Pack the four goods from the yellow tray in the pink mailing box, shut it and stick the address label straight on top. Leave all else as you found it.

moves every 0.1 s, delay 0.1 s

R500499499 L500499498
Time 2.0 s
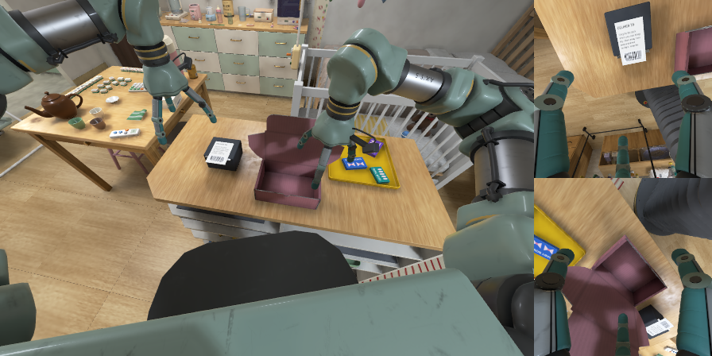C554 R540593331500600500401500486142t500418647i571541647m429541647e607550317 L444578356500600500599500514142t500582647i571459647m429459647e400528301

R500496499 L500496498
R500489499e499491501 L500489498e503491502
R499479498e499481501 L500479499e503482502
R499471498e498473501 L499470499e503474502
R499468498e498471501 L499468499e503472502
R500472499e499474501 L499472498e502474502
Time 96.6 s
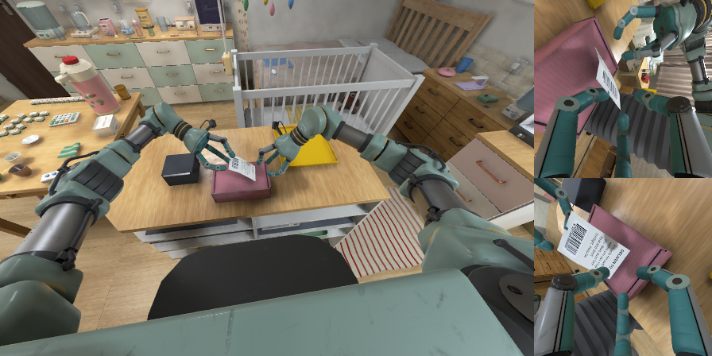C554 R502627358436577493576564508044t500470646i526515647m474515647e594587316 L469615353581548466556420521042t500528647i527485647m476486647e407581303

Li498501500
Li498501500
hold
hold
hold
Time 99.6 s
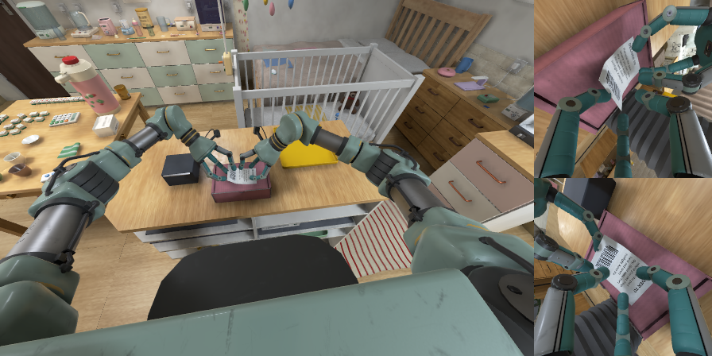C554 R486631356436577493576564508044t500470646i526515647m474515647e582590320 L467629351564571470577441523040t500528647i524486647m476486647e405581302

R501508495
R501509496
R501508498
R500507499
R500505499
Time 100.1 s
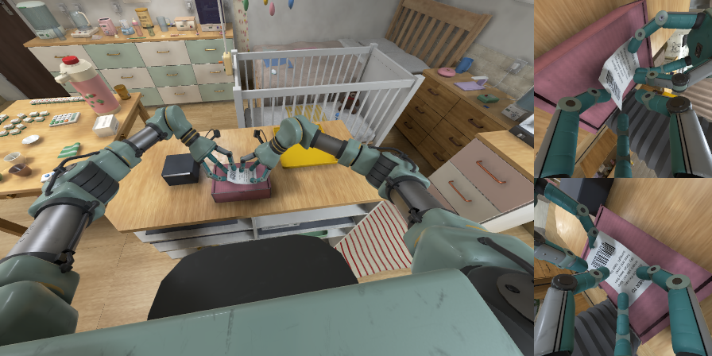C554 R486635355436577493576564508044t500470646i526515646m474515647e582592319 L467629351564571470577441523040t500528647i524486647m476486647e405581302

Rm500501500
R499503498i501503501
R499503498i501504501
Ri502505501
Ri502506502m500503501
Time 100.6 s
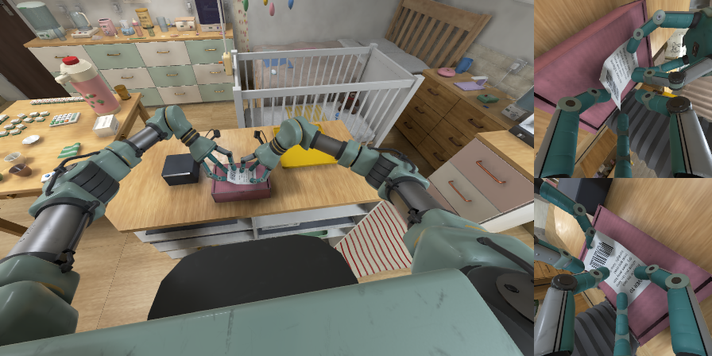C554 R486635356436577493576564508042t500470646i525512645m474513646e582593319 L467629351564571470577441523040t500528647i524486647m476486647e405581303

Rm500504501
Ri502507502 L498498498i499500500
Ri503508502m499504501 L497497498
Rm499505501 L496497498
Ri503509503 L496497498
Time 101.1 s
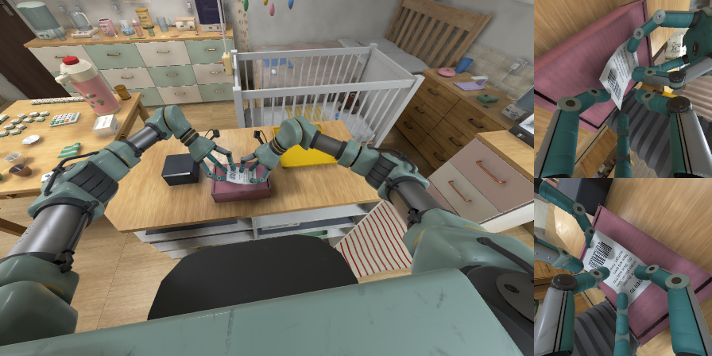C554 R486635356436577493576564508043t500470646i525513646m474514646e582593319 L466628351564571470577441523040t500528647i525486647m476486647e405581302

L496497498i499500500
Ri504509503m499505501 L495497498
Ri504510503 L495496498i498499499
L495497498
Ri505510503m499505501 L495497499
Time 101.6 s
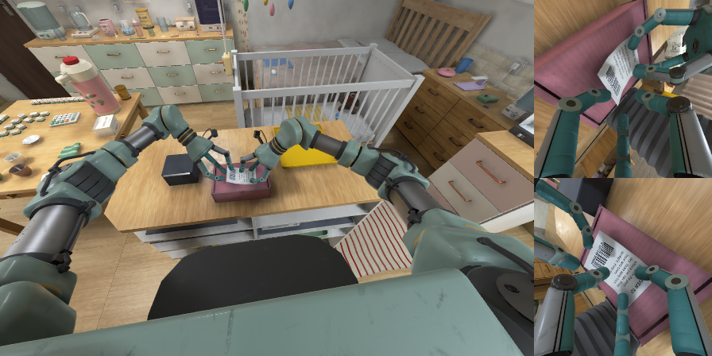C554 R486635356436577494576564509043t500470646i525514646m474515646e582592319 L465627351564571470577441523040t500528647i524486647m476486647e404581302

L496497499
hold
Ri506511502
hold
Ri507511502
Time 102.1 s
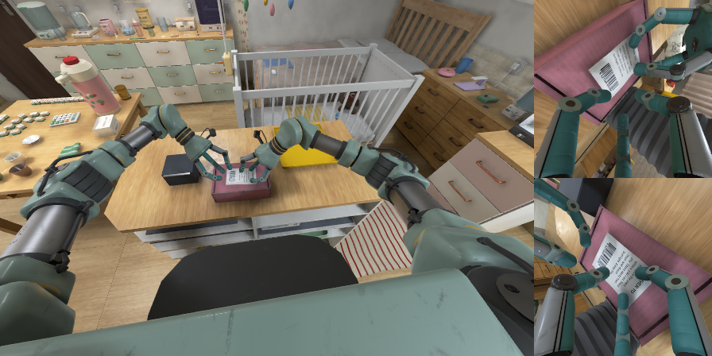C554 R486635356436576494576564509043t500470646i525514646m474515647e582592320 L463627351564571470577441523040t500528647i524486646m476486647e403580302

hold
R501501498i507511503 L497498499
R501495498 L492495498
R499490498i507511503 L484491497t500502499i502499500m498499500
R495487499m499502501 L477487495
R487488498m500497500 L470484494t500504500i505498500m496497500
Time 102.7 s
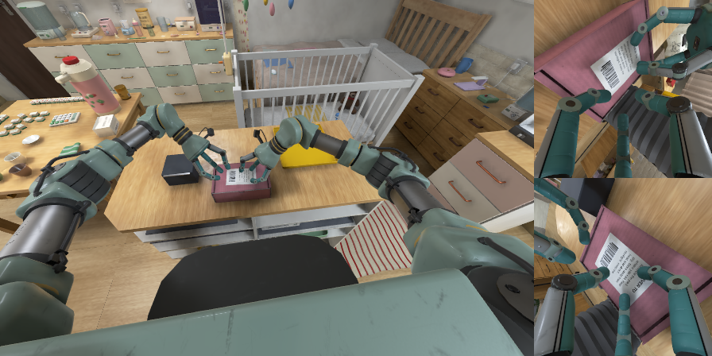C554 R486634355436577493576564508048t500470646i528518648m473519647e582592320 L461626351564571470577441523040t500529647i524486646m476486647e401579301

R477491496i502501500 L463480493
R474497496i496493498m501496499 L459477492t500508500i507496500m493496500
R477504496500501500500i495491498m501498499 L455474492t500506500e482482492
R486509498 L455473492t500507500i506496500m494497500e484482492
R494512498i497496499 L456473492t500507500i506496500m494496500
